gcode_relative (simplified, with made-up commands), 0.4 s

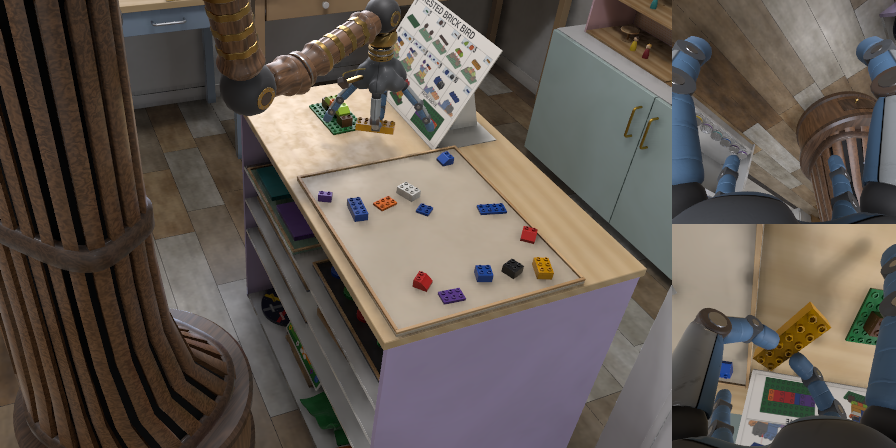R 608 -349 867, 1 -5 -100, 96 28 0, 24, tips 0 -21 164, 129 0 170, 0 23 164, -128 0 170. L 429 493 640, 0 0 -100, 85 -53 0, 195, tips 0 110 179, 110 0 179, 0 -110 179, -110 0 179. Base. Camera -848 -930 1787, 71 33 -62, 46 -89 5

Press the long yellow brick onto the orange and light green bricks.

T1 G91 G1 X51.4 Y83.4 Z13.0 A-0.1 B0.2 C-31.7 S9.7
T1 M100 (thumb) 0.0 2.0 -2.0
T1 M100 (index) -5.1 0.0 2.8
T1 M100 (middle) -0.9 -3.0 -3.0
T1 M100 (ring) 3.7 0.0 2.4
